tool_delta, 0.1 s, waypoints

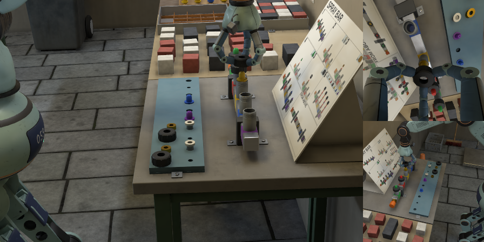R 129 496 1422, 1 100 1, -65 0 76, 36, tips 0 -25 132, 23 14 132, -23 13 132. Base. Camera 647, -2 41 91, 100 4 0

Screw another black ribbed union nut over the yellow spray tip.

R500500520500500501485t500507496i491494495m510494494 B500500500
